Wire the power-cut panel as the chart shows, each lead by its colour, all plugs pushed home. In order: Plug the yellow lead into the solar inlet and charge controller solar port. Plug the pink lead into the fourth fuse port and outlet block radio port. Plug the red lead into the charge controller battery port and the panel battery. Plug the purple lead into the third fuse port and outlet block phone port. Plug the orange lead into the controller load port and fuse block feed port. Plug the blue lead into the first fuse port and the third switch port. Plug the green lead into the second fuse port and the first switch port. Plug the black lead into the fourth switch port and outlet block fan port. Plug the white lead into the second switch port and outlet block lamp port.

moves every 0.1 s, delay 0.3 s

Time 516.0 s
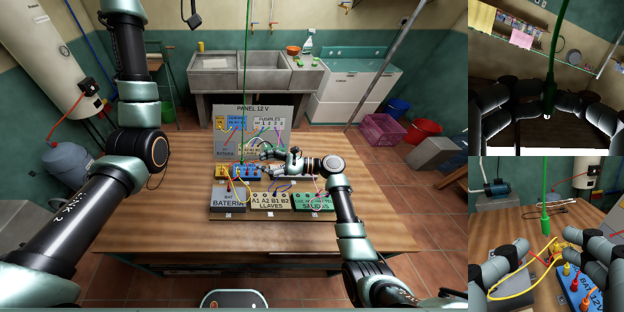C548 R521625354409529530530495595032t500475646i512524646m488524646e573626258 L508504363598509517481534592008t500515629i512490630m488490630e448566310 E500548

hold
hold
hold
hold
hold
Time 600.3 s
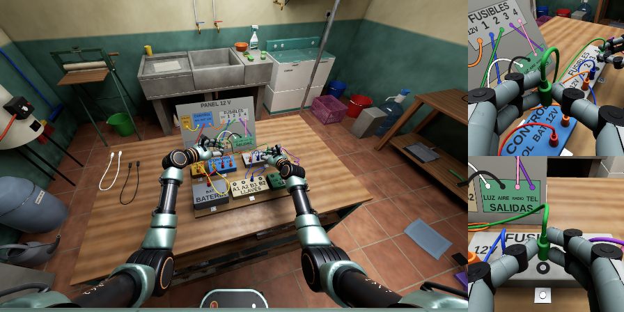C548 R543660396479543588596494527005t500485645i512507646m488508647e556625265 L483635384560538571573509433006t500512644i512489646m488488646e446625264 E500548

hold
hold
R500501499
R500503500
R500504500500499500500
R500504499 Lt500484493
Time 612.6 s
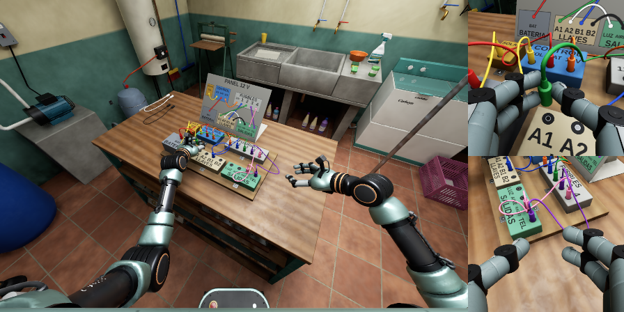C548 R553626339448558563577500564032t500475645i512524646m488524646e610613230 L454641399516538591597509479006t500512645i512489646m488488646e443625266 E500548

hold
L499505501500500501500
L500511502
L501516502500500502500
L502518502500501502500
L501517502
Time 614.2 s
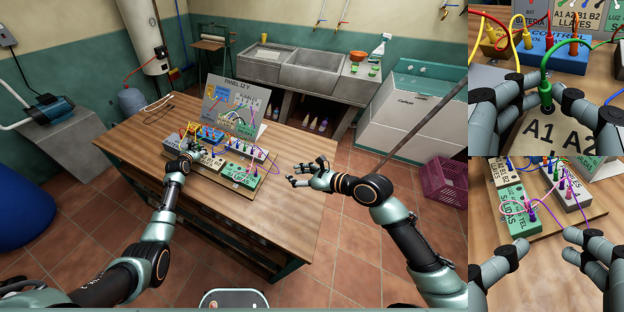C548 R553626339448558563577500564032t500475645i512524646m488524646e610613230 L454652401516539591597512478006t500512645i512489646m488488646e443624268 E500548

hold
hold
L499499499
hold
hold
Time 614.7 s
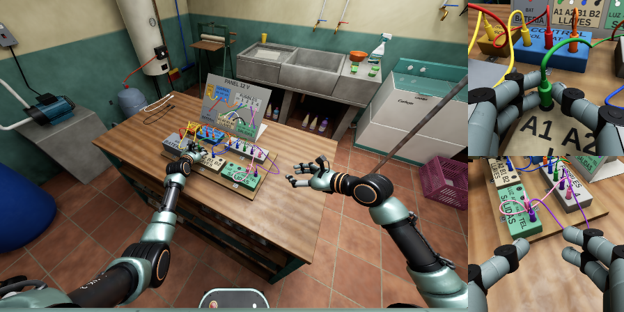C548 R553626339448557563577500564032t500475645i512524646m488524646e610613230 L454653401516539591597512478006t500512645i512489646m488488646e443624268 E500548

hold
hold
hold
L500500499
L500502499
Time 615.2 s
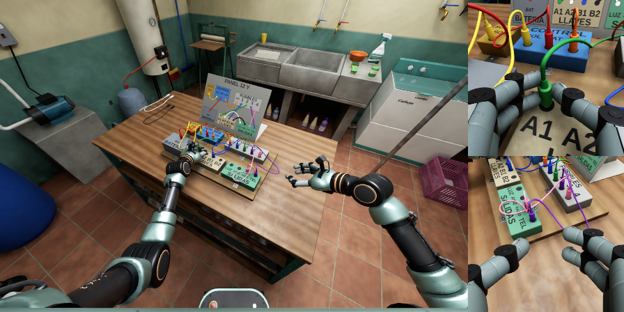C548 R553626339448558563577500564032t500475645i512524646m488524646e610613230 L454653401516539591597512478006t500512645i512489646m488488646e443624268 E500548

L499505499
L499507498
L499508498
L499510498
L499511498
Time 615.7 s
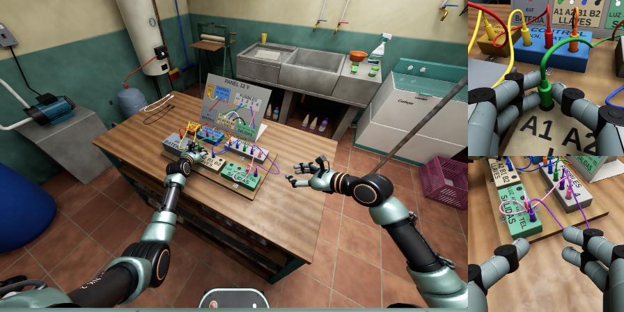C548 R553626339448557563577500564032t500475645i512524646m488524646e610613230 L454654401515539591597512479006t500512645i512489646m488488646e443624269 E500548

L499513498
L499514498
L499514497
hold
hold
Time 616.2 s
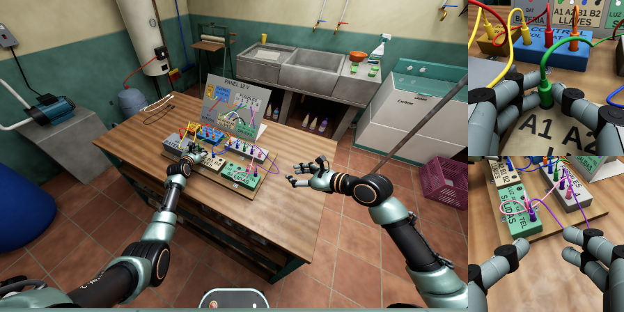C548 R553626340448557563577500564032t500475645i512524646m488524646e610613231 L454655401515538591597512479006t500512645i512489646m488488646e443624269 E500548

R498501502499498501500 L499505498499500500500t500487494i500511495m500510496
R497504504499496502500 L499500499500500500500t500496499i500504499m500504499
R495505507499494503500 Lt500501500i500499500m500499500
R494504507499492504500 L499500499t500502500i500498500m500498500
R494502506500492505500 Lt500503500i500497500m500497500
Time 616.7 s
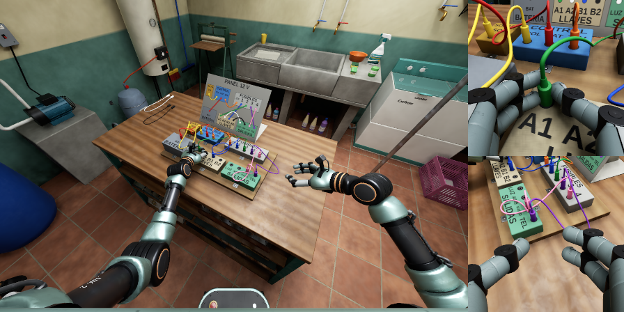C548 R553626340446557562576501565032t500475645i512524646m488524646e609613231 L454656401515538591597512479007t500512645i512489646m488488646e443624269 E500548

R493501505501492505500 L499498497t500504500i500496500m500496500
R492499505502492505500 L498491486t500507500i500493499m500494500
R493498505502492505500 L496481474t500505500i500493499
R493497504502493506500 L495467468501501500500i500496499
R492495504502493506500 L496456470500502501500i500498500
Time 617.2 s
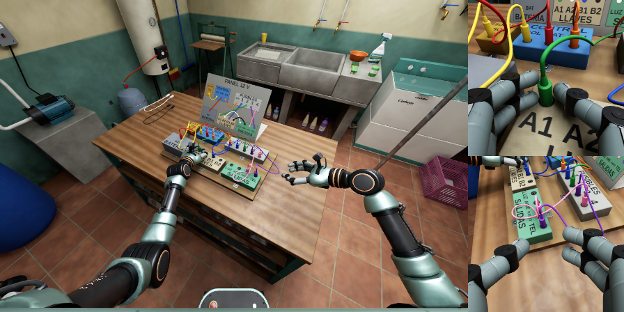C548 R550628344433552553565507576032t500475645i512524646m488524646e604617237 L454654398515538591597512479017t500518645i512484647m488484646e443625265 E500548

R492495504503493506500 L498454481497504507500
R492495505504494506500 L500462493494507514500t500505501i500495501m500495501
R493495505504494506500 L501479502491511521500t500514500i500487500m500486500
R493493505504494506500 L501495504488514526500t500518500i500483500m500482500
R493492504504495506500 L501503503487516527500t500514500
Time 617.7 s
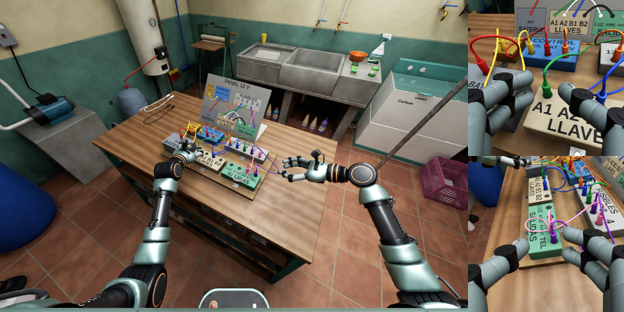C548 R546627346422542546554510583032t500475645i512524646m488524646e600619242 L453637387516541590595518474024t500521645i512479646m488480646e443629256 E500548

R493491503504495506500 L500505500487518526500i500492500m500492500
R493491502504495506500 L499504498487519525500
R493491503505495506500 L499503497486520524500
R494491503505495507500 L498502495485521522500
R494490504506496507500 L497500493485523521500
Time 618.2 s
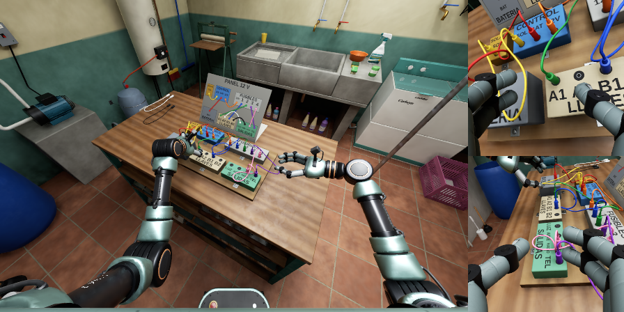C548 R542622349413528540544509590032t500475645i512524646m488524646e596621247 L453637388514569571562550440059t500539646i512463646m488463646e444622271 E500548

R494490503506496506500 L497498491485524520500
R494489502506496506500 L497495489484525519500
R495489503506497507500 L497492487484525517500
R496490503505497507500 L497491487484525515500
R496491502504497505500 L497491489486521511500
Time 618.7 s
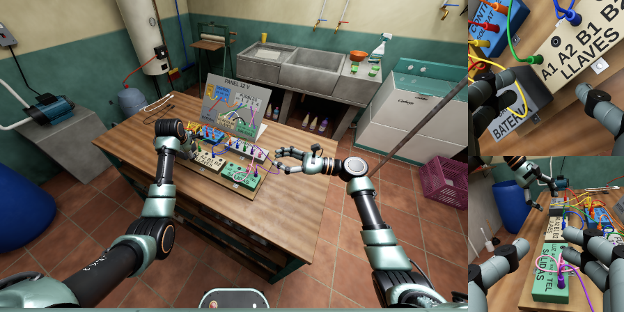C548 R539618351408515535536504593032t500475645i512524646m488524646e592622251 L452638384508588547515546412059t500539646i512462646m488462647e445616281 E500548

R497493501503498503500 L498493492491514507500
L498496495495507504500
L499498497
L499499498500500500500
hold
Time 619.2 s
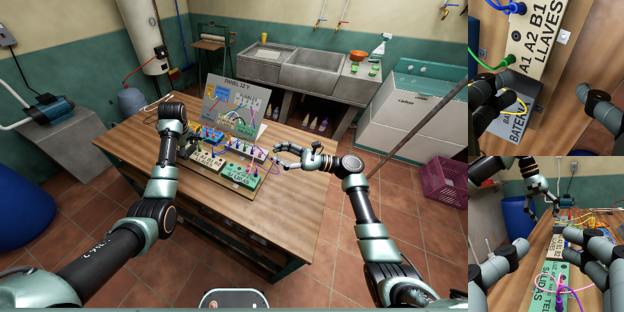C548 R537613352405504531531500595032t500475645i512524646m488524646e589622255 L451634378501597524474523406059t500539646i512462646m488462647e447607290 E500548

L499499499
hold
R499499499
hold
R499499499
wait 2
Lt500502501i500498501m500498501
Lt500511502i500489502m500489502
Lt500522503i500478503m500477503
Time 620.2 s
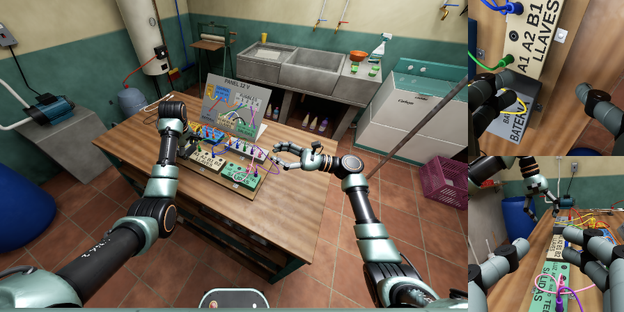C548 R537613352405504531531500595032t500475645i512524646m488524646e589622255 L451634378501597523474523406060t500539646i512462647m488462647e447607290 E500548

Lt500531500i500469500m500469500
Li500477499m500477499
Li500483497m500484497
Lt500509498
Lt500505498
Lt500502499
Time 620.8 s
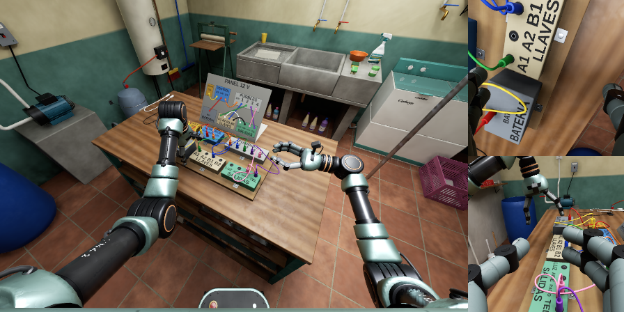C548 R537613352405504531531500595032t500475645i512524646m488524646e589622255 L451634378501597523474523406124t500571647i512430648m488430648e447607290 E500548

R499497498 L500497499
R499490498e499491501 L500490499e500490501
R500482499e499482501 L500482499e499481501
R500476499e499477502 L499476499e499476501
R499478498e498478502 L499478498e499477501
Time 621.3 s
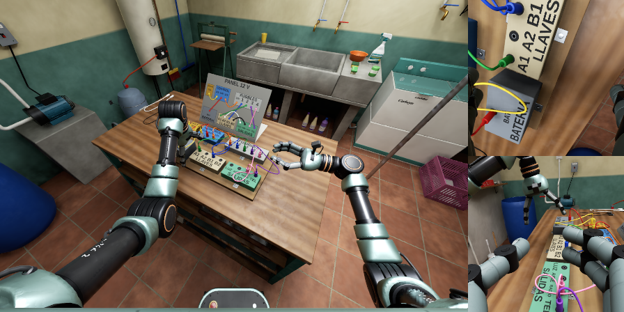C548 R537613352405504531531500595032t500475645i512524646m488524646e589622255 L451634378501597523474523406126t500575646i512426647m488427647e447607290 E500548

R499483498e498482501 L499482498e499481501
R499490499e498489501 L499490499e499488501
hold
hold
hold
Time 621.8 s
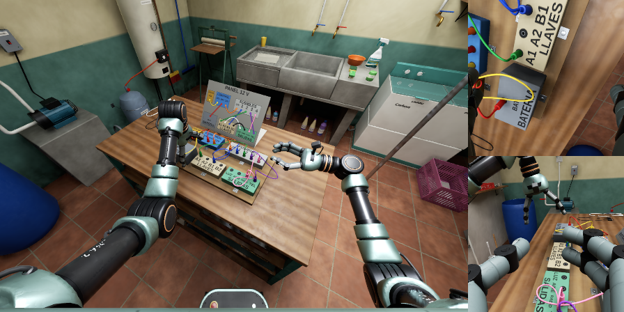C548 R537614352405504531531500595032t500475645i512524646m488524646e589623255 L451634378501597523474523406126t500575646i512426647m488427647e447607291 E500548

hold
hold
B500501500
B501505499
B503509498
B504513496
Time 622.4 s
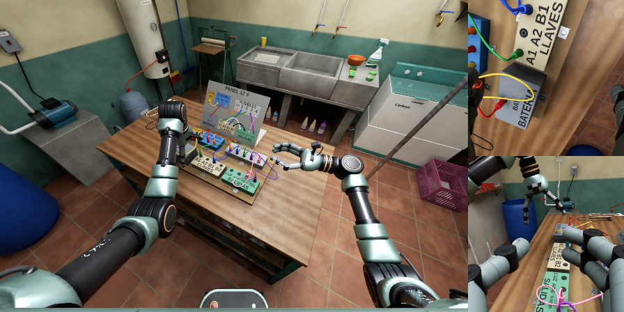C548 R537614352405504531531500595032t500475645i512524646m488524646e589622255 L451634378501597523474523406126t500575646i512426647m488427647e447607290 E500548

B504517495
B505522495
B507526494
B508528493
B509532491
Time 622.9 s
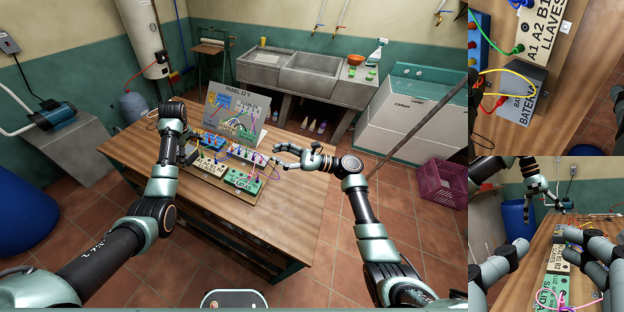C548 R537614352405504531531500595032t500475645i512524646m488524646e589622255 L450634378501597523474523406126t500575646i512426647m488427647e446606290 E500548

B510536491
B511540490
B512544489
B513546488
B514550487
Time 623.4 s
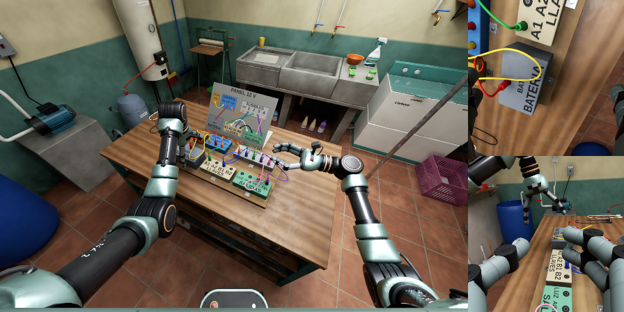C548 R537614352405504531531500595032t500475645i512524646m488524646e588622255 L450634378501597523473523406126t500575646i512426647m488427647e446606290 E500548

B514552487
B515555486
B516557486
B517560485
B518563484
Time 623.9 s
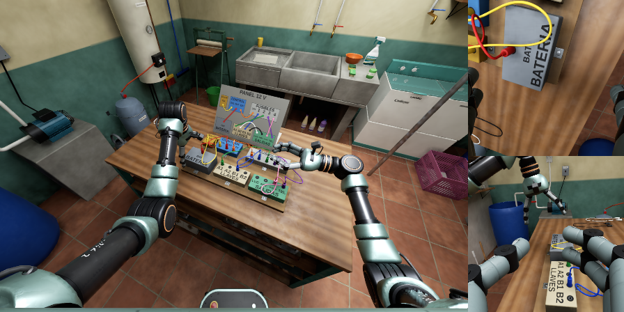C548 R537614352405504531531500595032t500475645i512524646m488524646e589622255 L451634378501597523474523406126t500575646i512426647m488427647e447606290 E500548

B518565483
B519567483
B519567483
B520570482
B520571482
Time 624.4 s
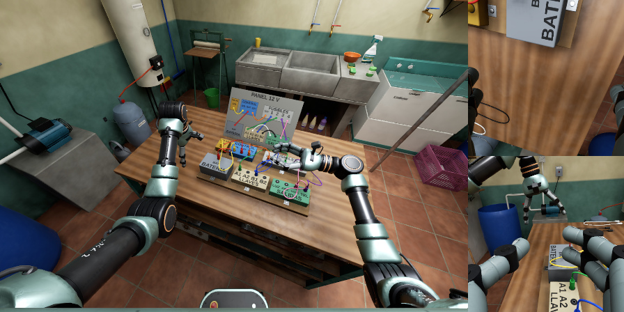C548 R537614352405504531531500595032t500475645i512524646m488524646e586622255 L451634378501597523474523406126t500575646i512426647m488427647e444606292 E500548

B520573482
B520573481
B521574481
B521574481
B521575481
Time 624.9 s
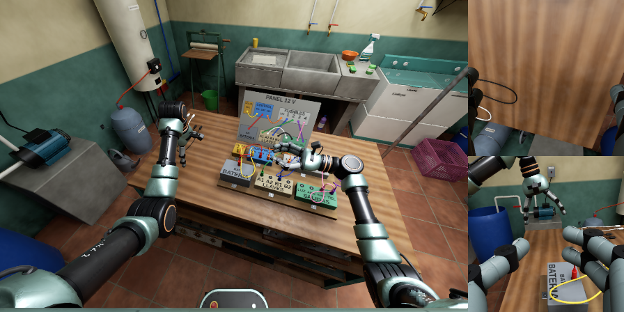C548 R537614352405504531531500595032t500475645i512524646m488524646e589622255 L451634378501597523474523406126t500575646i512426647m488427647e447606290 E500548

B521575481
B521575481
B521573481
B521573481
B521573481
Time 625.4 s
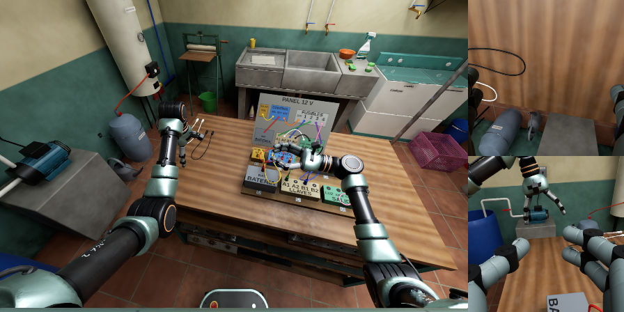C548 R537614352405504531531500595032t500475645i512524646m488524646e585622255 L451634378501597523474523406126t500575646i512426647m488427647e443606292 E500548

B520570482
B519568483
B519569483
B519567483
B518564484
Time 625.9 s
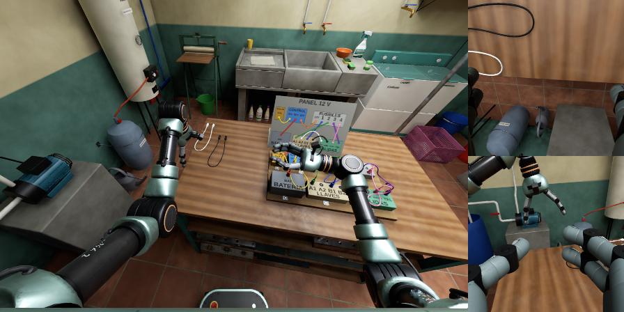C548 R538614352405504531531500595032t500475645i512524646m488524646e586622255 L451634378501597523474523406126t500575646i512426647m488427647e444606292 E500548

B518563484
B517560485
B516558485
B515555486
B514551487
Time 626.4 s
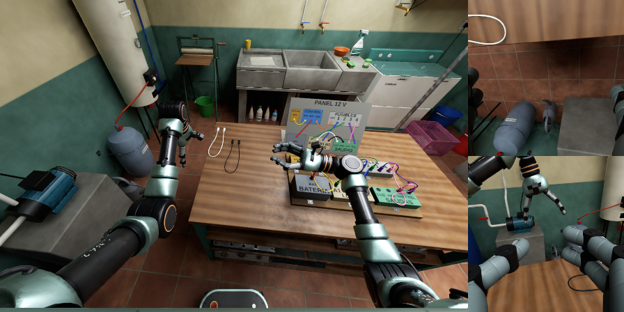C548 R537614352405504531531500595032t500475645i512524646m488524646e590622255 L451634378501597523474523406126t500575646i512426647m488427647e447606290 E500548

B513548488
B512545488
B512542489
B511539490
B510535491
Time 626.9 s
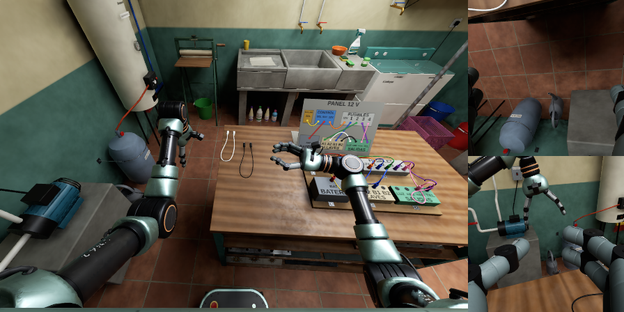C548 R537614352405504531531500595032t500475645i512524646m488524646e590622255 L451634378501597523474523406126t500575646i512426647m488427647e448607290 E500548

B508531492
B507528493
B506524494
B506520495
B504515496
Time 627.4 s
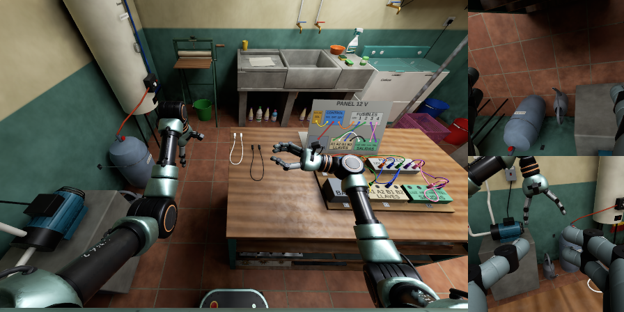C548 R538614352405504531531500595032t500475645i512524646m488524646e590622254 L451634378501597523474523406126t500575646i512426647m488427647e448606290 E500548

L501499499 B503511497
B502508498
hold
hold
hold
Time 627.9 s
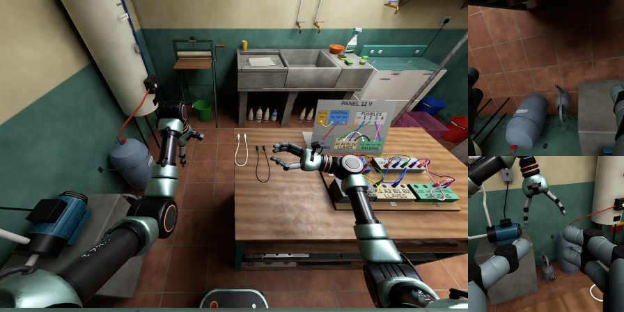C548 R537614352405504531531500595032t500475645i512524646m488524646e589622255 L451634378501597523474523406126t500575646i512426647m488427647e447607290 E500548

hold
hold
hold
hold
hold
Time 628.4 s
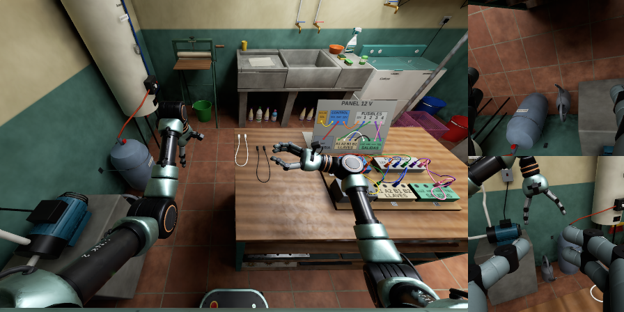C548 R537614352405504531531500595032t500475645i512524646m488524646e589622255 L451634378501597523474523406126t500575646i512426647m488427647e447607290 E500548

hold
B500501498
B500505491
B500512480
B501520468
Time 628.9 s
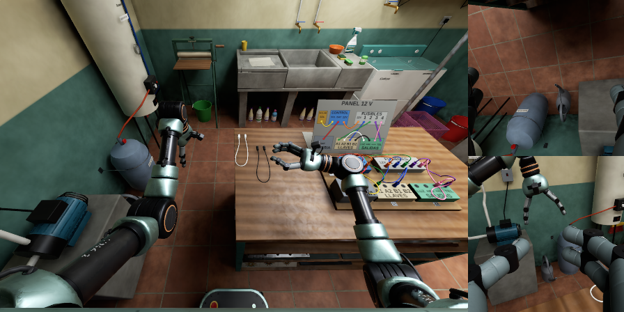C548 R537614352405504531531500595032t500475645i512524646m488524646e589622255 L451634378501597523474523406126t500575646i512426647m488427647e447607290 E500548

B501526457
B502532447
B502537438
B503541432
B503545425
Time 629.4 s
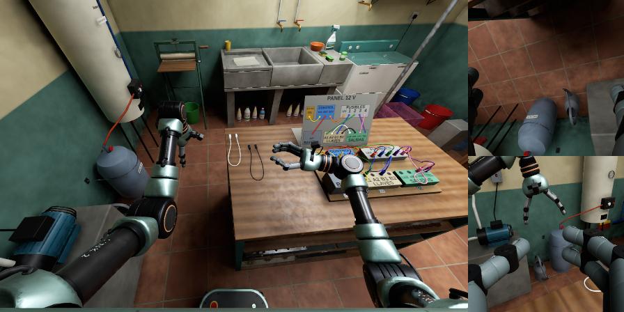C548 R537614352405504531531500595032t500475645i512524646m488524646e589622257 L450634378501597523474523406126t500575646i512426647m488427647e446607289 E500548

B504547421
B504547420
B504548420
B503546424
B503544427
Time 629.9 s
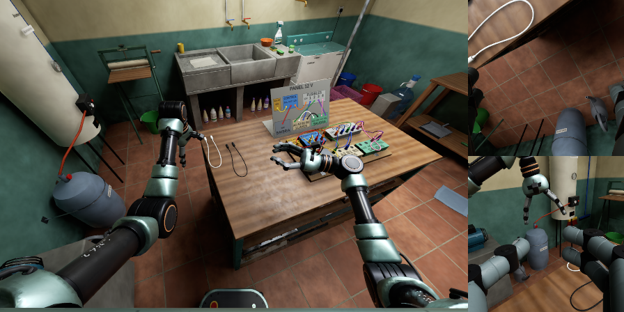C548 R537614352405504531531500595032t500475645i512524646m488524646e590622258 L451634378501597523474523406126t500575646i512426647m488427647e447607289 E500548

B503539434
B503534442
B502530449
B501523460
B500517471
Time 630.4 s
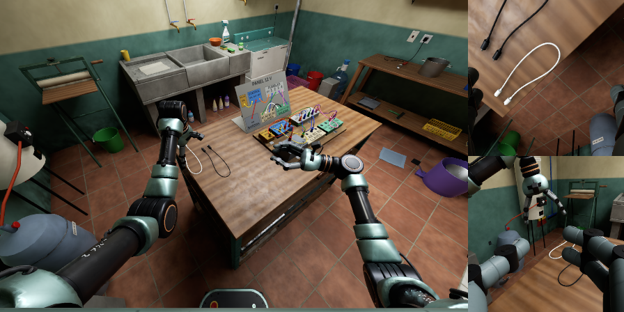C548 R537614352405504531531500595032t500475645i512524646m488524646e590622255 L451634378501597523474523406126t500575646i512426647m488427647e447606291 E500548

B500510483
hold
hold
hold
hold
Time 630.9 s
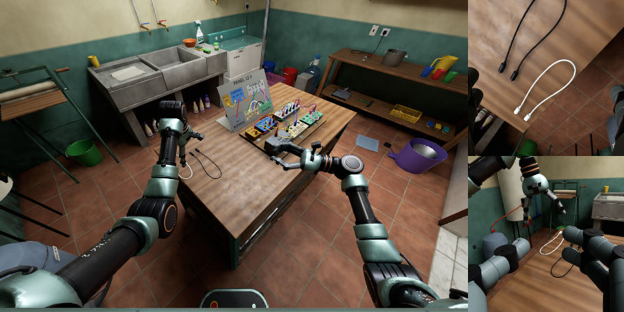C548 R538614352405504531531500595032t500475645i512524646m488524646e590622255 L451634378501597523474523406126t500575646i512426647m488427647e448607290 E500548

hold
hold
B500501499
B501507495
B503515490
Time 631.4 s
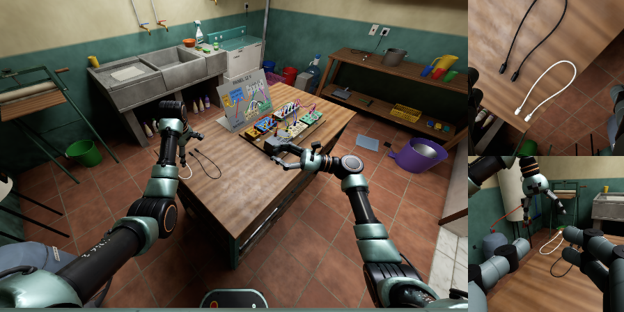C548 R537614352405504531531500595032t500475645i512524646m488524646e589622255 L451634378501597523474523406126t500575646i512426647m488427647e447607290 E500548

B506525483
B508534477
B510542472
B511548467
B513554463
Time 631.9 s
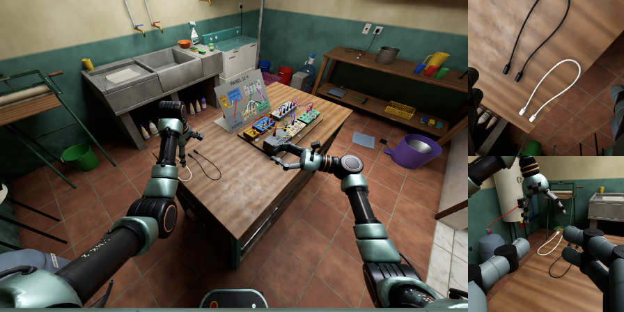C548 R536614353405504531531500595032t500475645i512524646m488524646e587622255 L450634378500597523473523406126t500575646i512426647m488427647e445607291 E500548

B515560458
B516563456
B516566454
B516568454
B517568454
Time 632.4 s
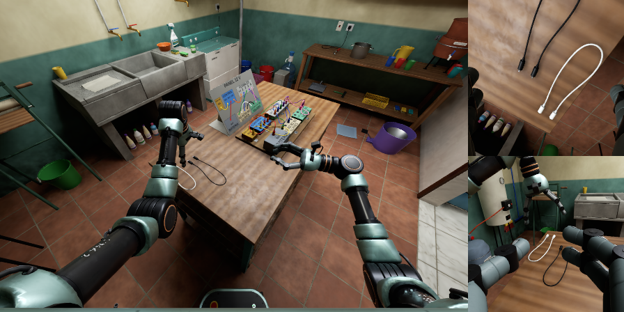C548 R537614353405504531531500595032t500475645i512524646m488524646e591622256 L450634378501597523474523406126t500575646i512426647m488427647e448607289 E500548

B517568453
B516565454
B516563456
B515558459
B513552464
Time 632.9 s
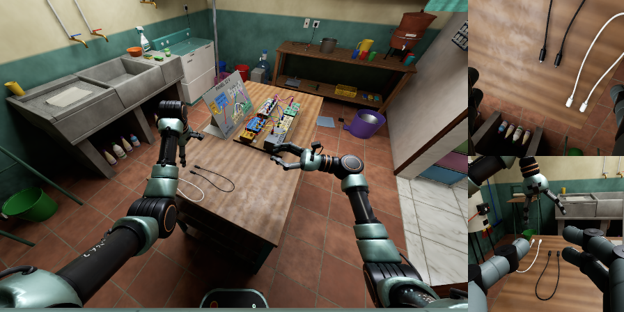C548 R537614352405504531531500595032t500475645i512524646m488524646e593622256 L451634378501597523474523406126t500575646i512426647m488427647e450606289 E500548

B511546468
B508538474
B506530479
B504521485
B503512491
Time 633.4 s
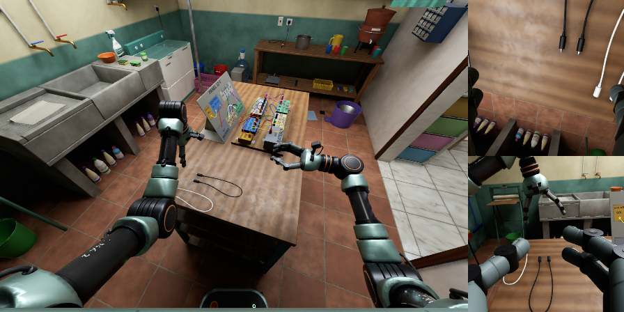C548 R538614352405504531531500595032t500475645i512524646m488524646e592622255 L451634378501597523474523406126t500575646i512426647m488427647e449606289 E500548

hold
hold
hold
hold
hold
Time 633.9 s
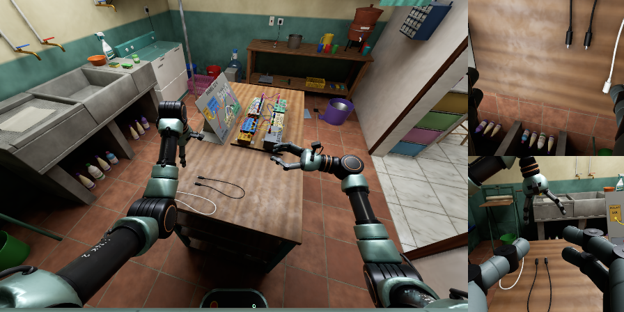C548 R538614352405504531531500595032t500475645i512524646m488524646e590622254 L451634378501597523474523406126t500575646i512426647m488427647e448607290 E500548

hold
hold
hold
hold
L499512491497500500500t500493500i500507500m500506500
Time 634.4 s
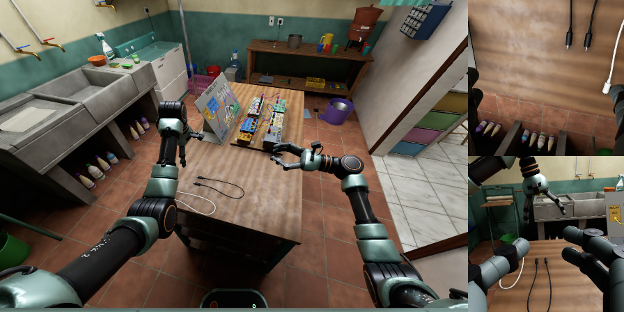C548 R537614352405504531531500595032t500475645i512524646m488524646e589622255 L451634378501597523474523406126t500575646i512426647m488427647e447607290 E500548

L498527484493500500500t500488500i500512500m500511500
L498542477490501500500t500489500m500511500
L498549474488501501500t500491499i500510499m500510499
L498555472489500501500t500493499i500510499m500510499
L498554475491500500500t500494500i500511500m500511500
